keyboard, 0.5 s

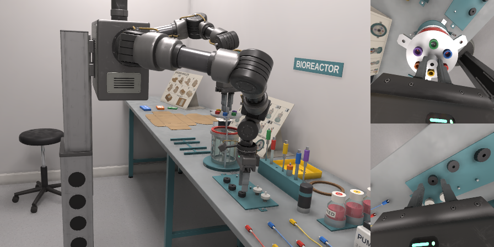R 229 499 1153, -1 100 0, -4 0 100, 42. L 195 292 1506, 0 100 0, -77 0 -64, 24. Base. Camera 552, 1 24 97, 100 -5 0

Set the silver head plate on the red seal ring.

L> d4 f5 s7 x12
